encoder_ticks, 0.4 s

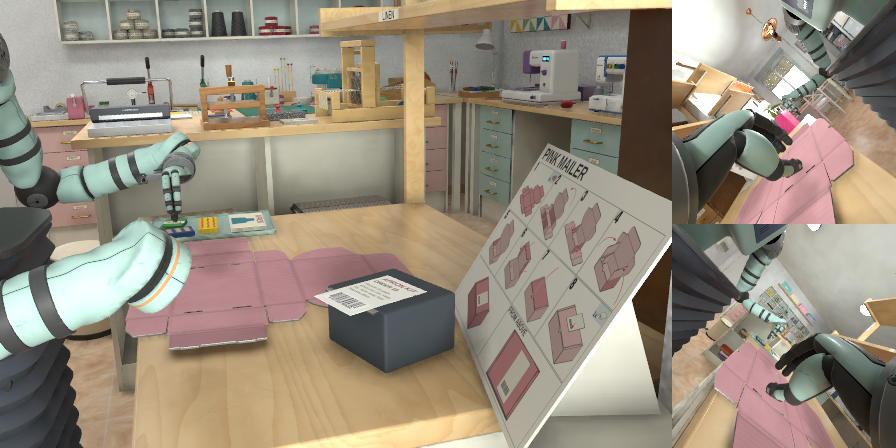R joints 9 29 5 103 138 -107 -39, 367 -192 866, 1 61 -79, 1 79 61, 21, tips 13 23 104, 18 56 105, 3 56 105. L joints 8 29 6 104 137 -107 -40, 365 195 865, 2 -61 -79, -2 79 -61, 22, tips 13 -23 104, 18 -57 105, 3 -57 105. Torso joints 242. Base. Camera 458 -1001 1142, 17 95 -26, 98 -18 -3
2152,2378,2106,3224,3616,826,1600,21,13,23,104,18,56,105,3,56,105,2141,2375,2114,3233,3612,828,1598,22,13,-23,104,18,-57,105,3,-57,105,242,0,0,2048

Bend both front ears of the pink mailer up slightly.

2110,2335,2084,3248,3567,838,1570,21,13,23,104,18,56,105,3,56,105,2099,2332,2093,3255,3566,839,1569,22,13,-22,105,18,-57,105,3,-57,105,242,0,0,2048
